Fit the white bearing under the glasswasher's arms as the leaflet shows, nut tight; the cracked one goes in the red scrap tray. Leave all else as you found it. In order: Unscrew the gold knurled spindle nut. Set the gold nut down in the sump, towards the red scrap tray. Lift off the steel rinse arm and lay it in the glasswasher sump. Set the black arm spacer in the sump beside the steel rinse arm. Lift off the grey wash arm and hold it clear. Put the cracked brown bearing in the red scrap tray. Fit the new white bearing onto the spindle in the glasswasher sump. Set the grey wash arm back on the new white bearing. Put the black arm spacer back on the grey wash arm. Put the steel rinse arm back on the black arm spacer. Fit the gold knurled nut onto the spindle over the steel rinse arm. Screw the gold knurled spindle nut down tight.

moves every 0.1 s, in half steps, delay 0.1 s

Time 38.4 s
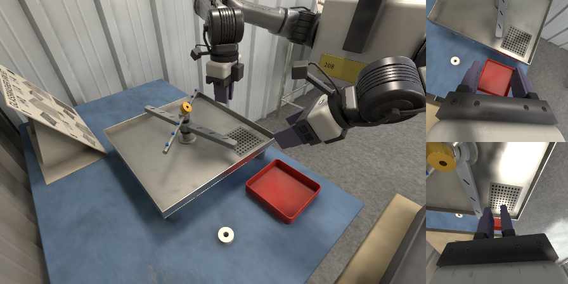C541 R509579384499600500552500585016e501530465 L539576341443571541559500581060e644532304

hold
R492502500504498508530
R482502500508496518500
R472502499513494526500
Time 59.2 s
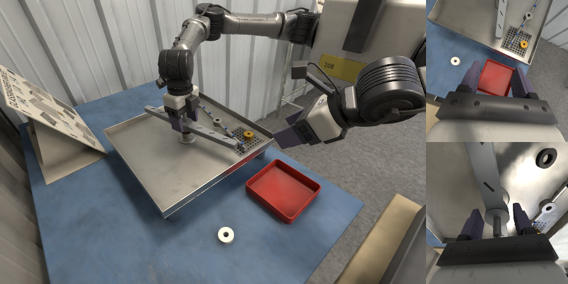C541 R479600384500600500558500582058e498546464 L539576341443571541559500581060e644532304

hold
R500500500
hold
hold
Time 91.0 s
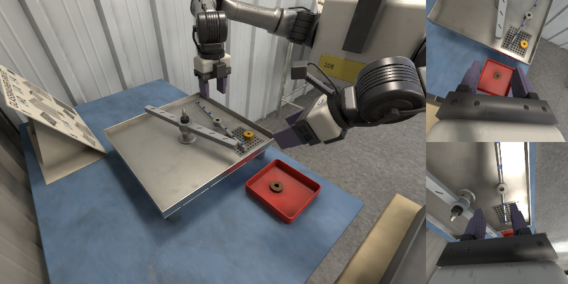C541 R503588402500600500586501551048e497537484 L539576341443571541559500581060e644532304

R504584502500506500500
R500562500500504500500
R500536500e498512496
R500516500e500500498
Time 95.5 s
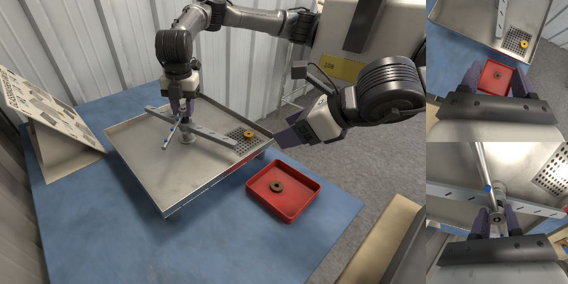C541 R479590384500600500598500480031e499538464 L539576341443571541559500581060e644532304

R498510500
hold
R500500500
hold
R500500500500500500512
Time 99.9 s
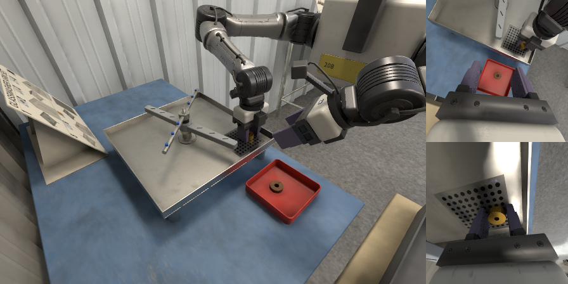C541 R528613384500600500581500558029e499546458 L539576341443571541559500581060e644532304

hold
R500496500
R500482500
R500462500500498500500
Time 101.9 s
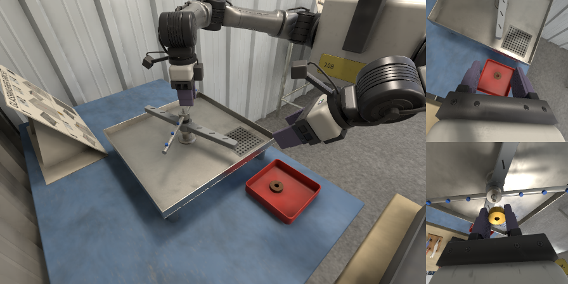C541 R482581385501600500507500600029e499538465 L539576341443571541559500581060e644532304

R490516498
R498506500
hold
hold
R500504500
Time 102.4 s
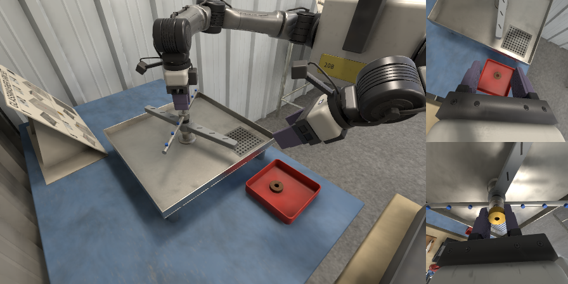C541 R479583384500600500502500600029e499540464 L539576341443571541559500581060e644532304

R500508498
R500510500
R500510500
R500510500e500500502
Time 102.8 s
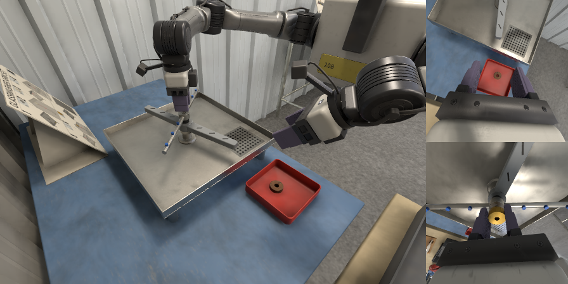C541 R479585384500600500502500600029e499542464 L539576341443571541559500581060e644532304

R500510500e500500500
Re500500502
R500502500
hold
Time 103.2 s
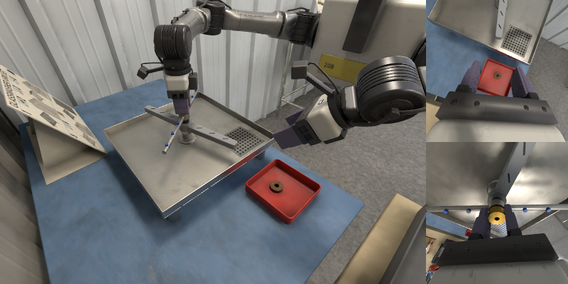C541 R479586384500600500502500600029e499542464 L539576341443571541559500581060e644532304

hold
R500500500500546500500
R500500500500592500500e502492500
R500500500500612500500
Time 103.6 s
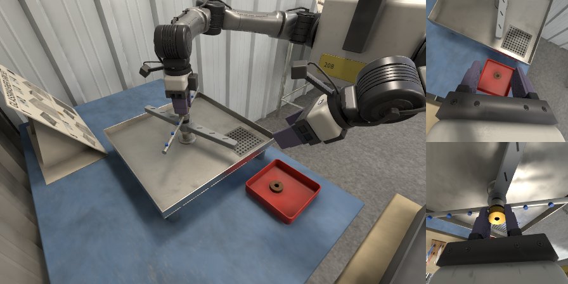C541 R479586384500600500533500594029e499541464 L539576341443571541559500581060e644532304

R500500500500614500500e502490500
R500500500500614500500
R500500500500614500500e502490498
R500500500500614500500
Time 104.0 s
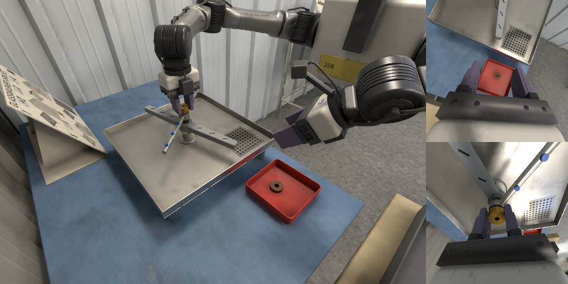C541 R479586384500600500588500548029e499540464 L539576341443571541559500581060e644532304

R500500500500614500500e502490498
R500500500500614500500
R500500500500614500500e504486500
R500500500500614500500
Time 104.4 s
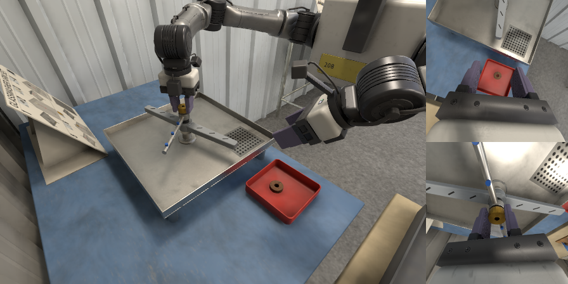C541 R479587384500600500595500467029e499538464 L539576341443571541559500581060e644532304

R500500500500616500500e504486498
R500500500500616500500
R500500500500614500500e504486500
R498500500500614500500
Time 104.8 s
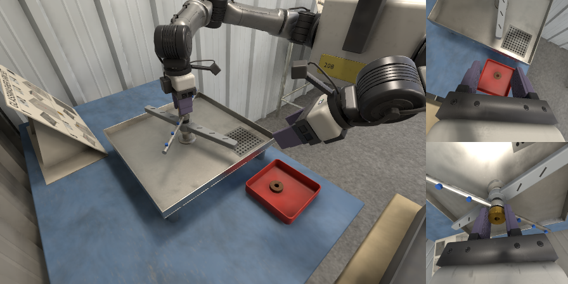C541 R479587384500600500539500408029e500535463 L539576341443571541559500581060e644532304

R498500500500614500500
R498500500500614500500e506482498
R498500500500614500500
R498500500500616500500
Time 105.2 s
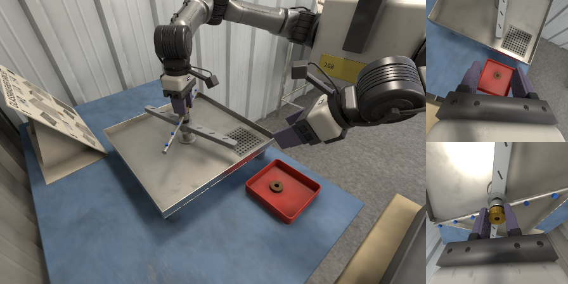C541 R479587384500600500458500409029e501532463 L539576341443571541559500581060e644532304

R500500500500616500500e504488496
R500500500500614500500
R500500500500606500500e506484496
R500500500500568500500
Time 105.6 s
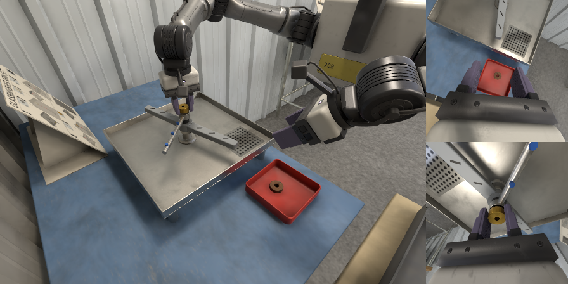C541 R479587384500600500402500479029e502529462 L539576341443571541559500581060e644532304

R500500500500526500500
hold
hold
R500500500500500500510
R500500500500500500508
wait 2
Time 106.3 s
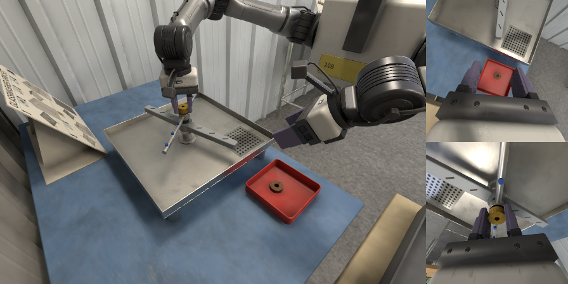C541 R479587384500600500400500490029e503528462 L539576341443571541559500581060e644532304

hold
hold
R500500502500492500500
R500500500500454500500
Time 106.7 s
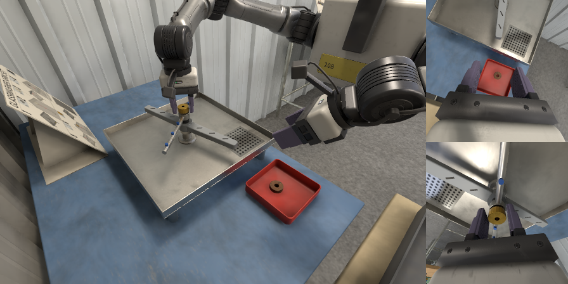C541 R479587384500600500401500490037e503528462 L539576341443571541559500581060e644532304

R500502500500412500500e496510502
R500502500500390500500
R500500500500386500500
R500500500500386500500e496514504
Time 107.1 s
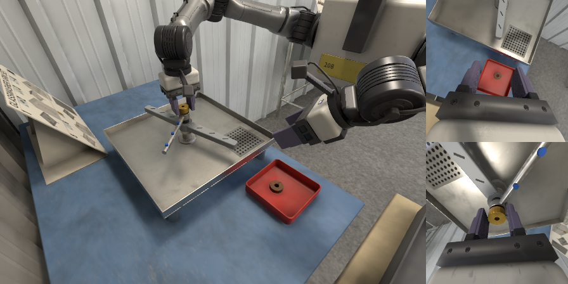C541 R479587384500600500426500433037e501531463 L539576341443571541559500581060e644532304

R500500500500386500500
R500500500500386500500
R500500500500386500500e496512502
R498500500500386500500
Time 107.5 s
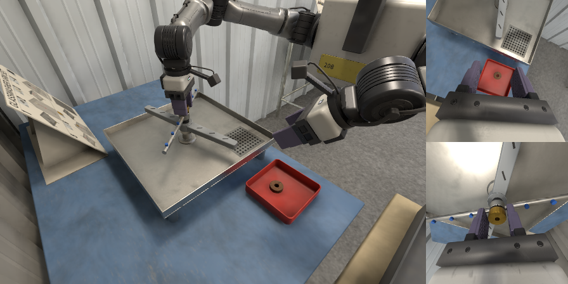C541 R479587384500600500500500400037e500534463 L539576341443571541559500581060e644532304

R500500500500384500500
R500500500500386500500e496512500
R500500500500386500500
R500500500500386500500e498506500
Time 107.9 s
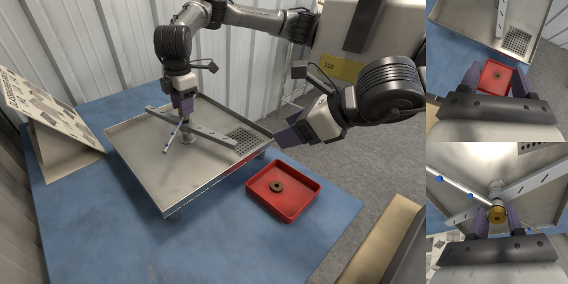C541 R479587384500600500574500433037e500537464 L539576341443571541559500581060e644532304

R500502500500386500500
R500500500500386500500
R500502500500386500500e498510500
R500500500500384500500
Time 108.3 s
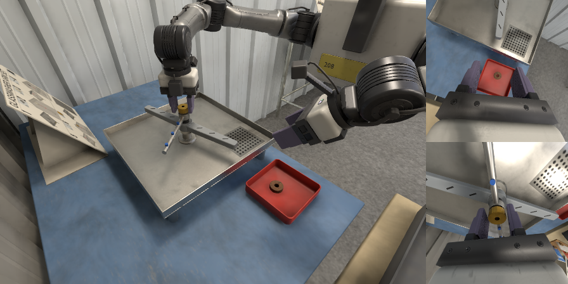C541 R479587384500600500600500499037e499539464 L539576341443571541559500581060e644532304

R500498500500384502500
R500500500500386500500e500504502
R500500500500386500500
R500500500500386500500
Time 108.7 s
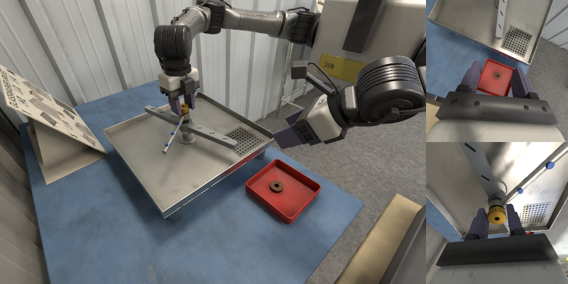C541 R479587384500600500559500581037e499540464 L539576341443571541559500581060e644532304

R500502500500386500500e498510500
R500500500500386500500
R500500500498386500500e498506502
R500500500498386500500
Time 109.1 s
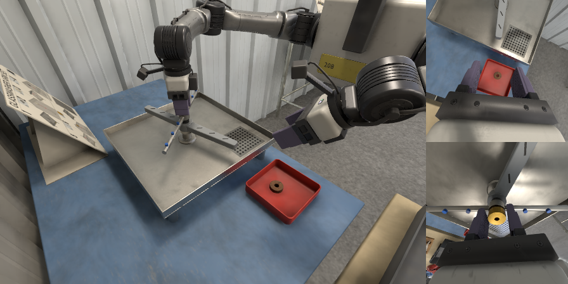C541 R479587384500600500480500598037e498542464 L539576341443571541559500581060e644532304

R500500500500394500500
R500500500500432500500e500500500
R500500500500474500500
hold
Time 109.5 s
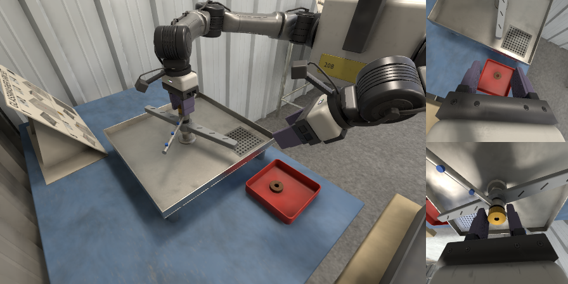C541 R479587384500600500427500568037e498543464 L539576341443571541559500581060e644532304

R500500500500500500477
hold
hold
hold
hold
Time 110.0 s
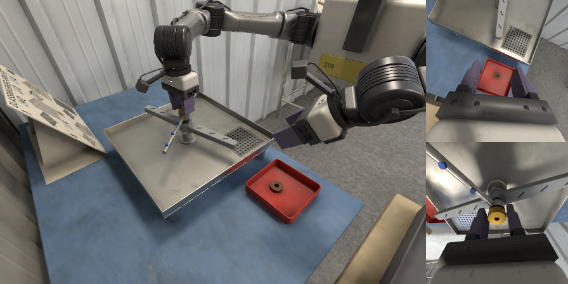C541 R479587384500600500426500568030e498543464 L539576341443571541559500581060e644532304

hold
R500500500500508500500
R500500500500546500500
R500500500500588500500
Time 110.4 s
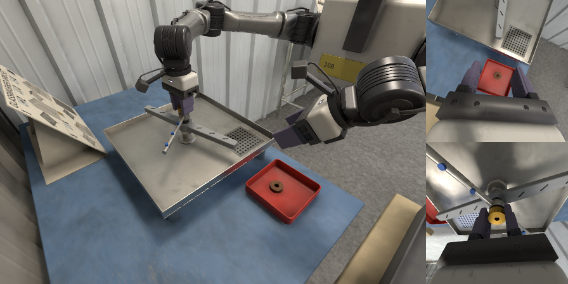C541 R479587384500600500431500572029e498543464 L539576341443571541559500581060e644532304

R500500500500610500500e502490500
R500500500500614500500
R500500500500614500500
R500500500500616500500e502490500
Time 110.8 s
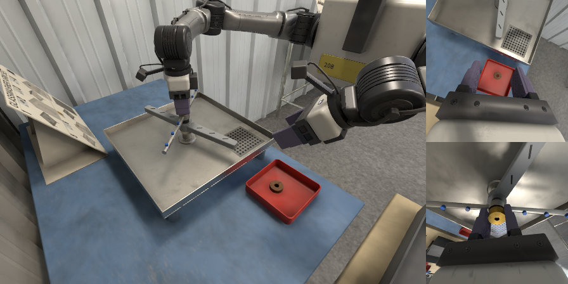C541 R479587384500600500502500600029e499542464 L539576341443571541559500581060e644532304

R500500500500616500500
R500500500500614500500
R500500500500614500500e502492500
R500500500500614500500
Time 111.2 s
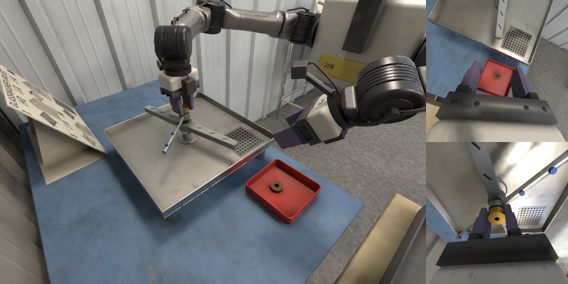C541 R479587384500600500582500557029e499540464 L539576341443571541559500581060e644532304

R500500500500616498500e502490498
R500500500500616498500
R500500500500614500500e502490498
R500500500500614500500
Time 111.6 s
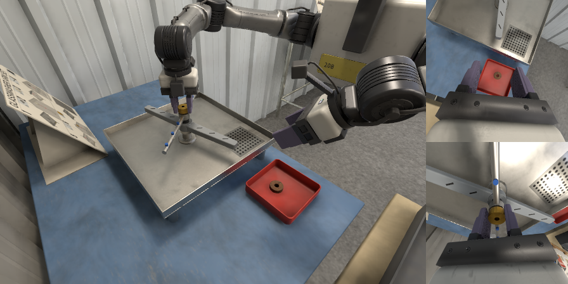C541 R479587384500600500599500487029e499538464 L539576341443571541559500581060e644532304

R500500500500614500500e504486500
R500500500500614500500
R500500500500614500500e504486500
R500500500500616500500
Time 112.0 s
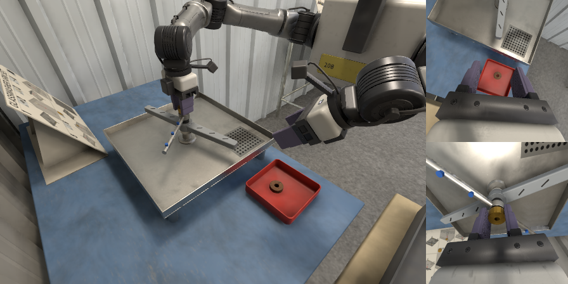C541 R479587384500600500557500418029e500536463 L539576341443571541559500581060e644532304

R500500500500614500500e504486500
R500500500498614500500
R500500500500614500500e506484500
R500500500500616500500
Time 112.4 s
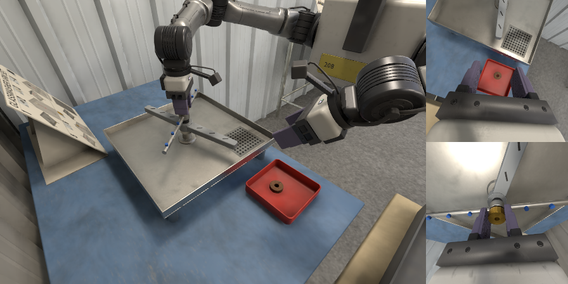C541 R479587384500600500467500406029e501533463 L539576341443571541559500581060e644532304

R500500500500614500500
R500500500500614500500e506484498
R500500500500614500500
R500500500500608500500
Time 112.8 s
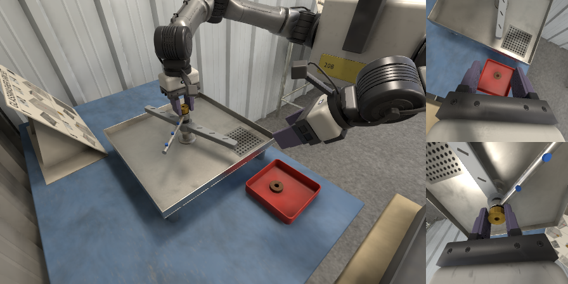C541 R479587384500600500408500461029e502530462 L539576341443571541559500581060e644532304

R500500500500568500500e504488498
R500500500500526500500
hold
hold
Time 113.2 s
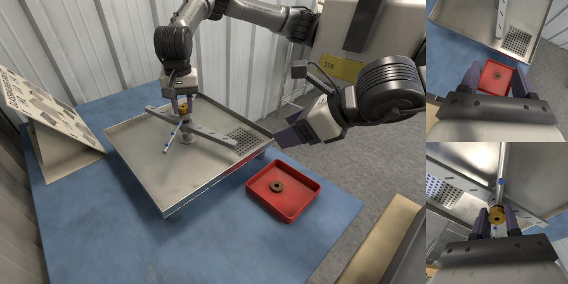C541 R479587384500600500400500491029e502528462 L539576341443571541559500581060e644532304

R500500500500500500510
R500500500500500500508
hold
hold
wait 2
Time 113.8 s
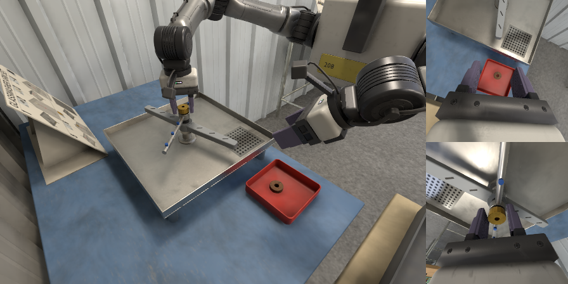C541 R479587384500600500400500491037e502528462 L539576341443571541559500581060e644532304

R500500500500492500500
R500500500500454500500
R500500500500412500500
R500500500500390500500e496512504
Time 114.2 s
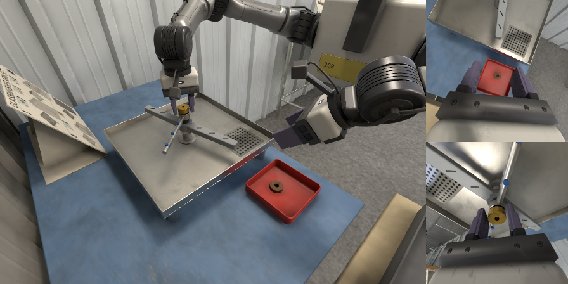C541 R479587384500600500405500469037e502529462 L539576341443571541559500581060e644532304

R500500500500386500500
R500500500500386500500
R500500500500386500500e496512504
R500500500500386500500
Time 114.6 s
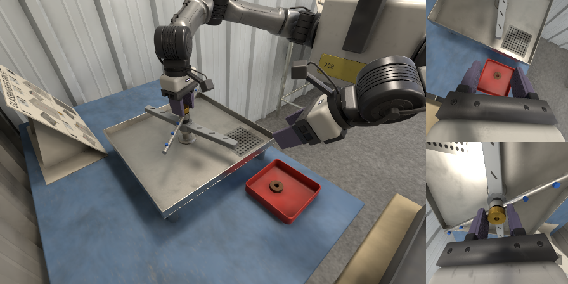C541 R479587384500600500459500409037e501532463 L539576341443571541559500581060e644532304

R500500500500384500500
R498502500500384500500e496514504
R500500500500386500500
R500498500500386500500
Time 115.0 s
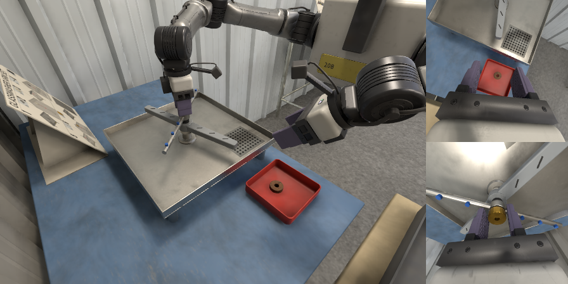C541 R479587384500600500550500413037e500536463 L539576341443571541559500581060e644532304

R500502500500386500500e498510502
R500502500500386500500
R500498500500386500500
R500500500500386500500e498508500
